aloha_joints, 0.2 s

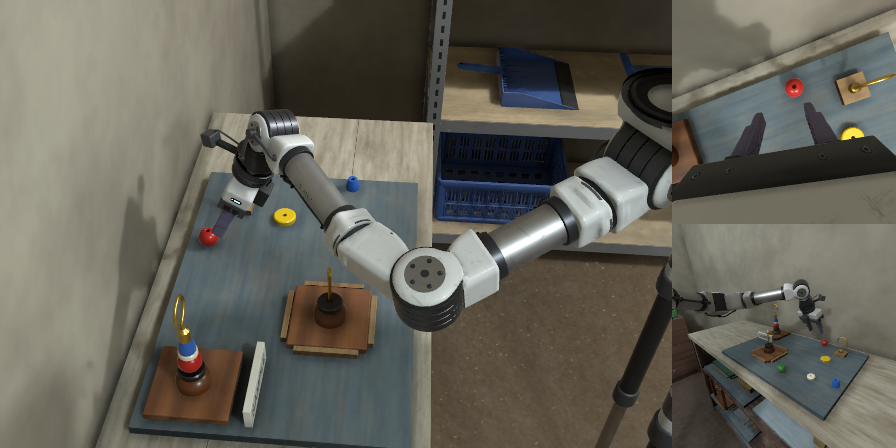R joints -50 74 82 92 124 80 -46, 886 47 113, 44 3 -90, 9 -100 1, 55. Torso joints 660. Base. Camera 375 946 1045, 24 -69 -68, -95 -32 -1
[-0.870, 1.299, 1.426, 1.609, 2.162, 1.389, -0.802, 0.50, 0.660, 0.000, 0.000, 0.000]

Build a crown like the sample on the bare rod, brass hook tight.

[-0.768, 1.286, 1.430, 1.438, 2.165, 1.294, -0.717, 0.50, 0.660, 0.000, 0.000, 0.000]
